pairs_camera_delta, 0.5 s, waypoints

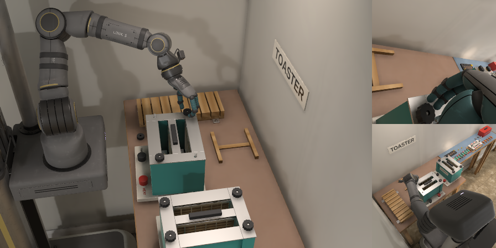R 4 -44 1332, -1 76 65, 69 48 -55, 33, tips 13 17 104, 18 63 106, 3 61 105. Base. Camera 1009, 0 -76 -65

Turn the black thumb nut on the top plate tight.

position x=+0 y=+2 z=+1 rotation rx=+0.2 ry=-50.3 rz=-43.6 grip=+1 thumb thumb_x=+0 thumb_y=+0 thumb_z=+0 index index_x=+0 index_y=+0 index_z=+0 middle middle_x=+0 middle_y=+0 middle_z=+0 | base forward=+0 left=+0 turn_left=+0.0
